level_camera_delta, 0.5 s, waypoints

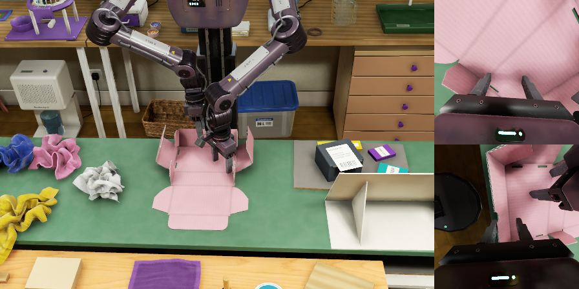R -112 1152 1416, 10 96 -26, -7 -26 -96, 42. L -41 1188 1291, 0 100 0, -59 0 81, 68. Base. Camera 1203, -3 65 76, 100 5 0

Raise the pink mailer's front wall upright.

R496525481529501497499 L501514501500500500501 B500500500
